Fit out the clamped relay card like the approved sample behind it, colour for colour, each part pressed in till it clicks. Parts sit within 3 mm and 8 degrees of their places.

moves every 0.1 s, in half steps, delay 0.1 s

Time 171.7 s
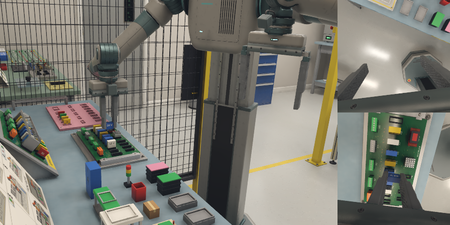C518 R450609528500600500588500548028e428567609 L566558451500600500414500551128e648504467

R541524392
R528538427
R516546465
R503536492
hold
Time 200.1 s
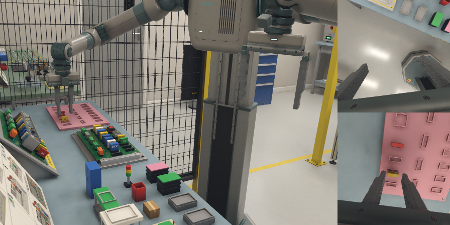C518 R390617589500600500587500549039e416538669 L566557451500600500414500551128e648504467

R502526501
R502516501
hold
hold
hold
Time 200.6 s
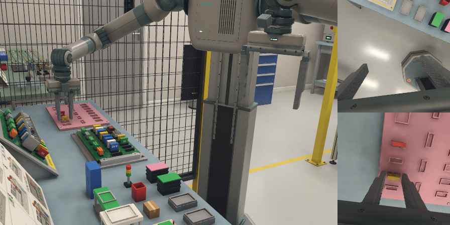C518 R390623588500600500587500549039e417541668 L566557451500600500414500551128e648504467

R502498501498500499461
hold
hold
hold
R503482502
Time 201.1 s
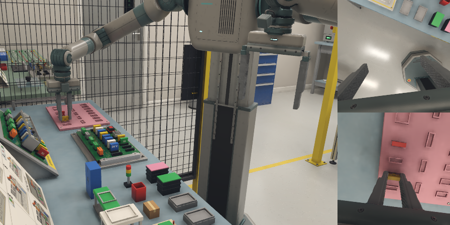C518 R390623588500600500587500549028e417541668 L566557451500600500414500551128e648504467

R503456502
R515432489
R542424466
R569434442
R590456424
